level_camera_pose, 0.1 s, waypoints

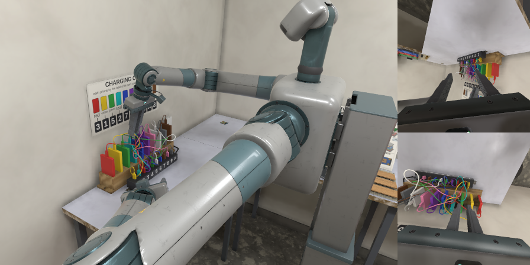R -245 471 1024, -25 96 14, -51 0 -86, 18. L -125 542 752, -2 39 92, -95 28 -14, 69. Base. Camera 733, 2 41 91, 100 -6 0
R439618506475596514449500414018 L469636438498539592405528486069 B500500500

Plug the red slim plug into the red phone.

R441617510476596515449500414018 L469636438498539592405527487069 B500499500
